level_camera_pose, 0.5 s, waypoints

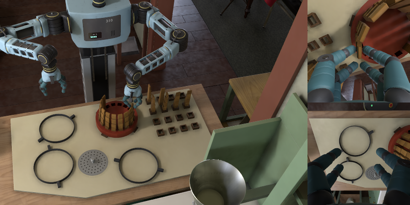R -382 1316 1185, 0 100 0, 96 0 28, 65, tips 19 -40 131, 19 40 131, -19 41 131, -19 -40 131. L -3 1436 1222, 3 100 -1, -99 3 12, 11, tips 19 14 130, 19 -13 131, -19 -8 131, -19 10 130. Base. Camera 2455, 5 76 65, 100 -7 0
R405829546500600500596500528065t500500500i500500500m500500500r500500500 L499859556503600499401503512011t500500500i500500500m500500500r500500500 B500500500

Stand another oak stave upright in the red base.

R405829546500600500596500528064 L501853557503600499400503509022t500505501i500494500m500489501r500508501
